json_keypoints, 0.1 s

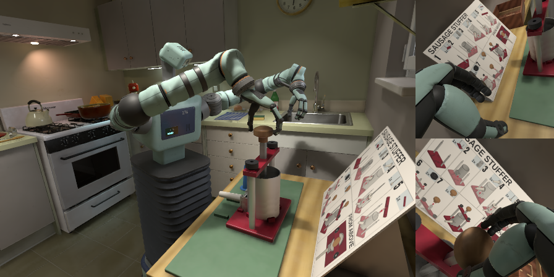R 609 -41 290, -2 3 -100, 97 26 -1, 62, tips 12 2 105, 18 77 106, 3 76 105. L 509 301 261, -15 -31 -94, -91 42 0, 39, tips 13 -13 104, 18 -65 106, 4 -65 105. Base. Camera 976 -551 448, -74 61 -28, 65 76 -6
{"right": {"points": [611.1, -44.4, 410.0, 569.5, -51.9, 290.5, 648.9, -30.9, 289.7], "thumb": [12.5, 1.6, 104.6], "index": [18.4, 76.8, 105.6], "middle": [3.4, 76.0, 105.3]}, "left": {"points": [526.2, 338.3, 374.2, 481.7, 313.9, 261.5, 535.5, 288.7, 261.4], "thumb": [13.0, -13.5, 104.2], "index": [17.7, -65.4, 105.6], "middle": [3.6, -65.5, 105.0]}, "base": [0.0, 0.0, 0.000]}

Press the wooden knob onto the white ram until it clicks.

{"right": {"points": [611.0, -44.4, 410.2, 569.2, -51.9, 290.6, 649.1, -30.7, 289.9], "thumb": [12.6, 0.9, 104.5], "index": [17.4, 77.0, 105.7], "middle": [3.4, 75.6, 105.3]}, "left": {"points": [526.1, 338.4, 374.2, 481.4, 314.1, 261.5, 535.7, 288.7, 261.4], "thumb": [13.1, -13.2, 104.2], "index": [17.6, -66.1, 105.5], "middle": [3.6, -66.1, 104.9]}}
